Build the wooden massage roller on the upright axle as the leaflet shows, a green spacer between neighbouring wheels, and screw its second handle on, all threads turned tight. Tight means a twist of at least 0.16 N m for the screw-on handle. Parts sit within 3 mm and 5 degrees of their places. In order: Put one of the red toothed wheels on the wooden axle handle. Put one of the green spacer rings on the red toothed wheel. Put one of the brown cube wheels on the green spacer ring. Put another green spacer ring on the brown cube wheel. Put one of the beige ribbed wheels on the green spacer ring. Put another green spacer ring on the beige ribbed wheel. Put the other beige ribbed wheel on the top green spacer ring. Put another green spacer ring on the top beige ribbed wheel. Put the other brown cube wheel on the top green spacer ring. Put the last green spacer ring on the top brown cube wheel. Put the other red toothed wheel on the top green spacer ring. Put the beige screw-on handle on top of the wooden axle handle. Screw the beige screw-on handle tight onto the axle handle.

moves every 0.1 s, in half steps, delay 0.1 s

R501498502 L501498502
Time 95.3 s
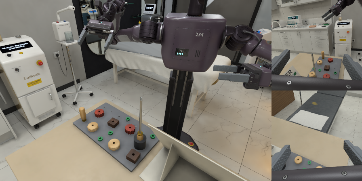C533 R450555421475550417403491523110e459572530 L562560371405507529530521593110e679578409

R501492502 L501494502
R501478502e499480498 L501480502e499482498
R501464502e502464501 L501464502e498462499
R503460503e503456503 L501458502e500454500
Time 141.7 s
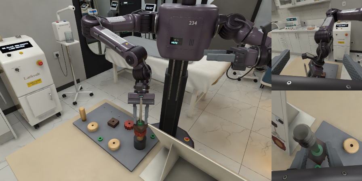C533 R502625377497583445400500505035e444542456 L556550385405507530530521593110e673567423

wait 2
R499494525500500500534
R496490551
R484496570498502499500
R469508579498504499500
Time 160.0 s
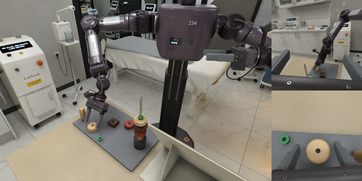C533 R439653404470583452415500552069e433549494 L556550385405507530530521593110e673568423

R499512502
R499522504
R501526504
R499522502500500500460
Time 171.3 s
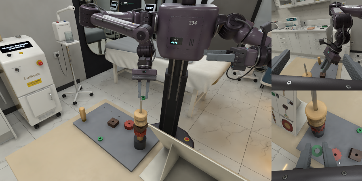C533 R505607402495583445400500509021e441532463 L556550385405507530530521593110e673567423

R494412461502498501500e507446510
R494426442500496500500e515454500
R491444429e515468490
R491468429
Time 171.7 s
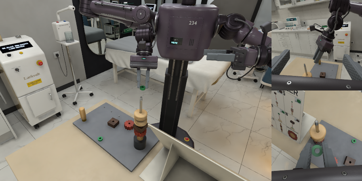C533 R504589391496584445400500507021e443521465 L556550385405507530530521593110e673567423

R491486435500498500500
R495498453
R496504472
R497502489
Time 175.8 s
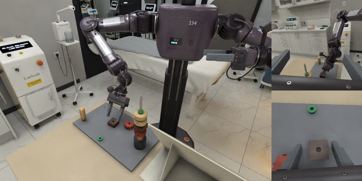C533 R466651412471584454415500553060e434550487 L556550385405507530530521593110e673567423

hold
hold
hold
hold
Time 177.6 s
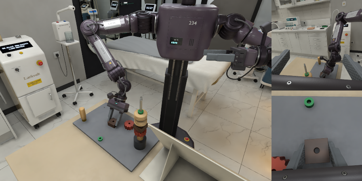C533 R466659412471584454415500553045e435553483 L556550385405507530530521593110e673567423

R499498502500500500490
R499498502500500500490
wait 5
R500476500
R501450496
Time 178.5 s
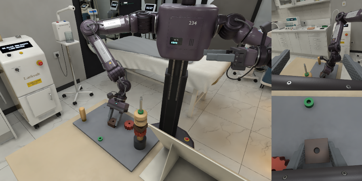C533 R465659412471584454415500553045e435552483 L556550385405507530530521593110e673567423

R504426493
R507410490500502500500
R508400486500504500500
R512396480502506501500
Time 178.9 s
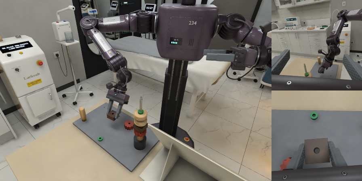C533 R466641409471584454416501554045e434549488 L556550385405507530530521593110e673567423

R517394478502506501500
R521394479501506502500
R525396478e514452435
R532398476500504500500e523428434
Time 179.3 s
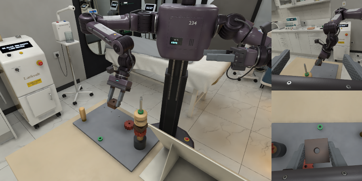C533 R470618404469584455418500557045e435543481 L556551385405507530530521593110e673567423

R539402472500506500500e534408431
R546406471e547394436
R555410468502504501500e561390440
R564420464500506500500e572396444
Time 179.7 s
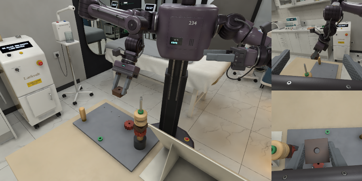C533 R479597398468584456419500559045e441524468 L556550385405507530530521593110e673567423

R573438456500504500500e589402442
R575458448500504500500e599412445
R565480446e595436452
R549498445500502500500e582460461
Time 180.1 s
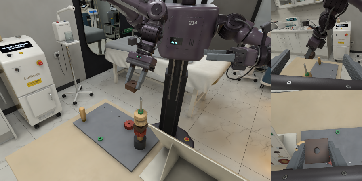C533 R495585387466584457422500562045e460502456 L556550385405507530530521593110e673567423

R529506456e560476471
R514508473e535492481
R503504488
hold
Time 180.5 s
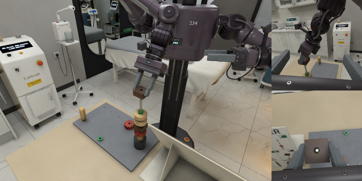C533 R501587378465584458422499563045e474495449 L556551385405507530530521593110e673568423

hold
hold
hold
hold
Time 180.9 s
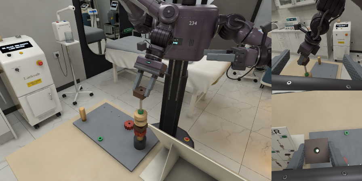C533 R501587378466584458422500563045e474495449 L556550385405507530530521593110e673568423

hold
R497500503
hold
R497498503
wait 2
R499504504
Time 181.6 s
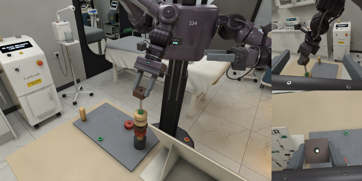C533 R501587378466584458422500563045e474496449 L556550385405507530530521593110e673568423

R497510503
R497518503
R499524504
R499534504
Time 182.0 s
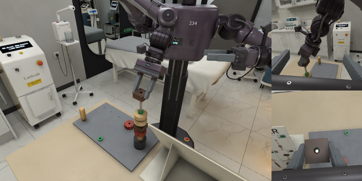C533 R501590378466584458422500563045e474497448 L556550385405507530530521593110e673568423

R499542502
R499552502
R497556503
R497544503e508520479
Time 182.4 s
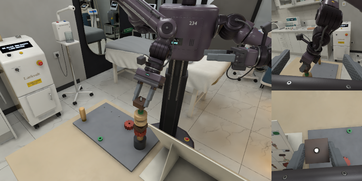C533 R501600377465584458422499563045e474501444 L556550385405507530530521593110e673568423

R499528504498500499512
R499514504
hold
hold
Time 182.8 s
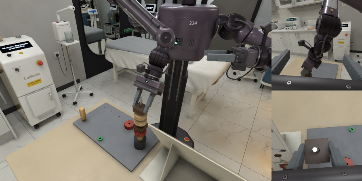C533 R501606377465584457422500563046e475504440 L556550385405507530530521593110e673568423

hold
R499500502
hold
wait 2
R513490520
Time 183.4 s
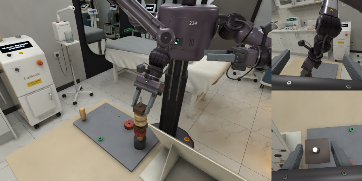C533 R501606377466584457422500563057e475504440 L556550385405507530530521593110e673568423

R527478537500500500481
R537460552500498500500
R535448560500496500500
R500442552500494500500
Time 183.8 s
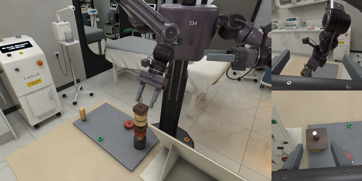C533 R506602384466584457422500562050e477501442 L556551385405507530530521593110e673568423

R457450536500494500500e452474559
R423486514500494500500
R407526499500494500500
R407552492500494500500e423556528
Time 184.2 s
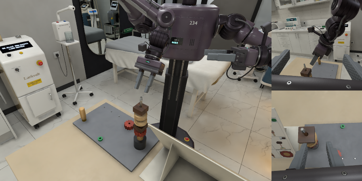C533 R500593392468583455419500559038e467496453 L557550385405507530530521593110e673567423

R415562491498494501500e418582525
R423568493498494501500e417602528
R426574496498494501500e426608535
R430578497498494501500e438604543
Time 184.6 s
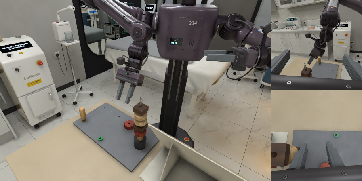C533 R480606389470583453416500555038e449513460 L556551385405507530530521593110e673568423

R434582498498494501500e451600548
R437586497498494499500e466580548
R443586494498494499500e478566540
R450588494498494501500e487556523
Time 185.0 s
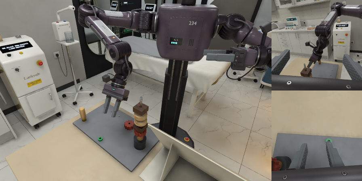C533 R465625388471583452414500551038e438534471 L556551385405507530530521593110e673568423

R454590495498494501500e494548513
R464580494496494499500e498540506
R475566493496494499500e501532496
R488548492498496499500
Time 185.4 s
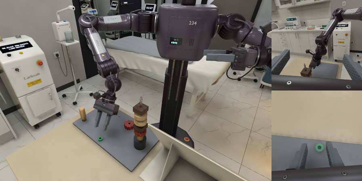C533 R454645387472582450412499548038e436545475 L556551385405507530530521593110e673567423

R498532493
R502514494
hold
hold
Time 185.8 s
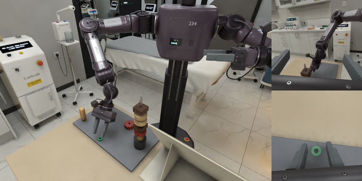C533 R452653386473582449411500546038e437548473 L556550385405507530530521593110e673568422

hold
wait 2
R502498501
hold
hold
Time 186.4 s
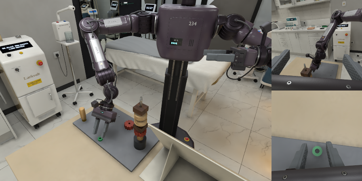C533 R452653385474582449411500546038e437548473 L556550385405507530530521593110e673568422

hold
R502512501
R502524501
R501526502e504522495
R501522502500500500462e502524501
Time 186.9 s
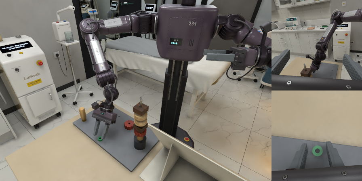C533 R452656385473582449411500546038e437550471 L556550385405507530530521593110e673568422

R499516502
R502506501
hold
hold
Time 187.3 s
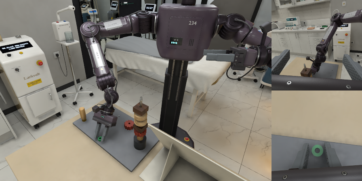C533 R452660385473582449411500546024e438553471 L556550385405507530530521593110e673568423

hold
R499498502
hold
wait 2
R503476503
